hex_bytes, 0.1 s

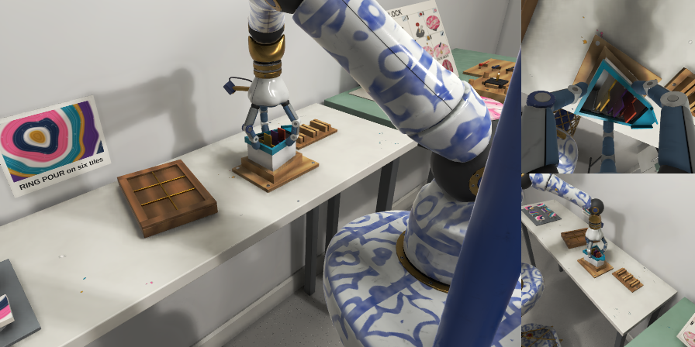R 6 402 826, 0 100 -1, 74 1 67, 71, tips 0 -40 145, 39 24 146, -39 23 146. Base. Camera 492, -2 51 86, 100 4 0

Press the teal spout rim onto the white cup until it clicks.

7FB8048317EF8068019A5800800800800800800800800800800800800
